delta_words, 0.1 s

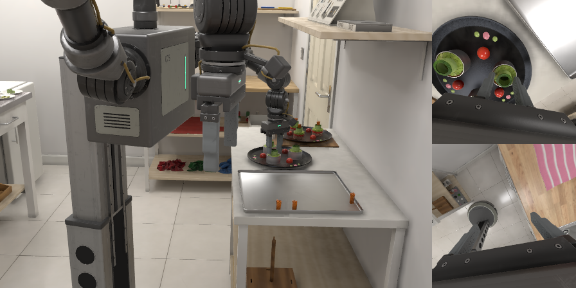R 12 219 657, 0 100 0, -25 0 -97, 110. L 244 579 1748, 0 100 0, -86 0 -51, 39. Base. Camera 1521, 0 30 95, 100 -2 0

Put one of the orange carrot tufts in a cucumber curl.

R right 0 L up 10 B500500500
